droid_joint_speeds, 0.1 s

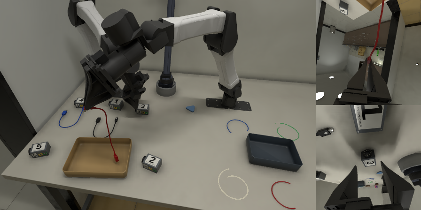R joints 50 -23 140 40 70 -39, 180 -104 55, -3 51 -86, -100 -6 -1, 65. L joints 48 28 62 25 90 -1, 455 -143 253, 61 -67 -42, 75 66 1, 7. Camera 803 100 565, -76 -14 -63, -17 99 0

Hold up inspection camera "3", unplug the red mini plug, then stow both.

[-0.40, -0.40, -0.31, 0.74, -0.05, -0.15, 0.14, 0.13, 0.02, 0.54, -0.47, 0.27, 0.62, 1.00]
